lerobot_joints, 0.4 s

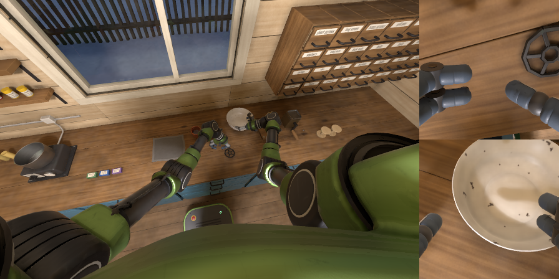R joints 30 22 63 52 -95 17, 654 -365 132, 69 21 -70, 40 -91 11, 94, tips 0 -56 145, 12 55 147, -12 55 147. L joints -35 33 46 39 -74 95, 518 -162 75, -1 3 -100, -36 -93 -3, 29, tips 0 23 128, 12 -23 130, -12 -23 130. Torso joints 816. Camera 101 -15 945, 49 -9 -86, -19 -98 0
{"right_j1.pos": 29.7, "right_j2.pos": 21.9, "right_j3.pos": 63.2, "right_j4.pos": 51.8, "right_j5.pos": -94.6, "right_j6.pos": 17.0, "right_grip.pos": 75, "right_thumb_x.pos": 0.0, "right_thumb_y.pos": -56.1, "right_thumb_z.pos": 145.3, "right_index_x.pos": 11.5, "right_index_y.pos": 55.4, "right_index_z.pos": 146.9, "right_middle_x.pos": -11.5, "right_middle_y.pos": 55.4, "right_middle_z.pos": 146.9, "left_j1.pos": -34.8, "left_j2.pos": 32.8, "left_j3.pos": 46.2, "left_j4.pos": 39.2, "left_j5.pos": -73.5, "left_j6.pos": 94.7, "left_grip.pos": 23, "left_thumb_x.pos": 0.0, "left_thumb_y.pos": 22.9, "left_thumb_z.pos": 127.8, "left_index_x.pos": 11.5, "left_index_y.pos": -22.8, "left_index_z.pos": 129.7, "left_middle_x.pos": -11.5, "left_middle_y.pos": -22.8, "left_middle_z.pos": 129.7, "t1.pos": 816.0}

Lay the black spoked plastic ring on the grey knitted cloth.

{"right_j1.pos": 33.7, "right_j2.pos": 19.3, "right_j3.pos": 60.2, "right_j4.pos": 63.9, "right_j5.pos": -85.3, "right_j6.pos": 14.6, "right_grip.pos": 75, "right_thumb_x.pos": 0.0, "right_thumb_y.pos": -56.4, "right_thumb_z.pos": 145.3, "right_index_x.pos": 11.5, "right_index_y.pos": 55.7, "right_index_z.pos": 146.5, "right_middle_x.pos": -11.5, "right_middle_y.pos": 55.7, "right_middle_z.pos": 146.5, "left_j1.pos": -42.7, "left_j2.pos": 35.5, "left_j3.pos": 42.3, "left_j4.pos": 37.9, "left_j5.pos": -58.5, "left_j6.pos": 110.2, "left_grip.pos": 24, "left_thumb_x.pos": 0.0, "left_thumb_y.pos": 24.3, "left_thumb_z.pos": 129.7, "left_index_x.pos": 11.5, "left_index_y.pos": -23.3, "left_index_z.pos": 130.7, "left_middle_x.pos": -11.5, "left_middle_y.pos": -23.3, "left_middle_z.pos": 130.7, "t1.pos": 816.0}
